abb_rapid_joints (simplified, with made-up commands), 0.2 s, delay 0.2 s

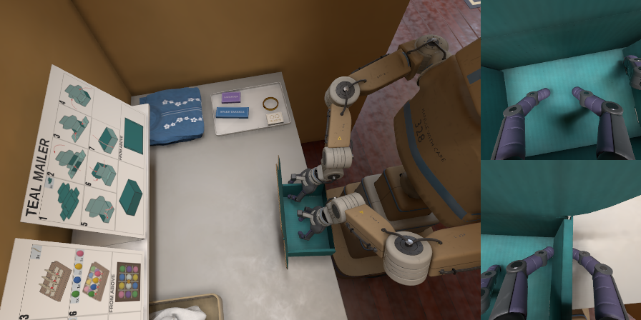R joints 86 -8 -111 73 -69 -31 -91, 489 -47 827, 53 -7 -85, -12 -99 0, 20, tips 0 -19 147, 0 18 147. L joints 93 7 -121 88 -49 -19 -116, 478 90 819, 40 -11 -91, -27 -96 0, 35, tips 0 26 146, 0 -25 146. Torso joints 492. Base. Camera 648 360 1942, 1 -46 -89, -99 14 -9
T_ROB_R: MoveAbsJ [86.0,-8.3,-111.0,72.8,-68.6,-31.4,-91.0], v10, fine, tool0;
T_ROB_R: g_MoveTo 20.0;
T_ROB_R: Set_thumb [0.0,-18.7,146.8];
T_ROB_R: Set_index [0.0,17.9,146.6];
T_ROB_L: MoveAbsJ [93.5,7.1,-120.6,88.1,-49.4,-19.0,-115.6], v10, fine, tool0;
T_ROB_L: g_MoveTo 34.8;
T_ROB_L: Set_thumb [0.0,26.2,145.5];
T_ROB_L: Set_index [0.0,-25.1,145.9];
Set_torso [491.7];
Set_base [0.0,0.0,0.0];

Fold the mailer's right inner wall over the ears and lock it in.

T_ROB_R: MoveAbsJ [86.0,-7.6,-111.1,73.4,-68.4,-31.2,-91.2], v20, fine, tool0;
T_ROB_R: g_MoveTo 3.5;
T_ROB_R: Set_thumb [0.0,-19.0,145.6];
T_ROB_R: Set_index [0.0,10.0,146.7];
T_ROB_L: MoveAbsJ [92.2,6.9,-121.3,87.1,-48.7,-18.5,-116.4], v50, fine, tool0;
T_ROB_L: g_MoveTo 59.8;
T_ROB_L: Set_thumb [0.0,35.2,148.5];
T_ROB_L: Set_index [0.0,-41.2,149.9];
Set_base [0.1,0.0,0.0];
